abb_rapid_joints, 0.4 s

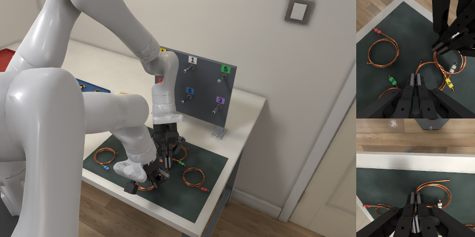R joints 69 47 15 80 -1 44 157, 416 173 29, 25 6 -97, -57 82 -10, 3. L joints 6 40 16 102 -41 59 -40, 487 233 28, -12 -43 -90, -97 26 1, 3. Camera 205 -308 687, 39 68 -62, 88 -47 5
T_ROB_R: MoveAbsJ [68.6,47.0,15.4,80.0,-0.7,43.6,157.2], vmax, fine, tool0;
T_ROB_R: g_MoveTo 3.1;
T_ROB_L: MoveAbsJ [6.0,39.9,15.9,101.7,-41.1,58.9,-40.2], vmax, fine, tool0;
T_ROB_L: g_MoveTo 3.4;

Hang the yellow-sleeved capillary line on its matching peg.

T_ROB_R: MoveAbsJ [64.4,46.2,8.9,80.6,5.0,41.6,163.7], vmax, fine, tool0;
T_ROB_R: g_MoveTo 0.1;
T_ROB_L: MoveAbsJ [6.4,39.7,16.0,101.8,-40.8,58.5,-40.3], vmax, fine, tool0;
T_ROB_L: g_MoveTo 0.0;
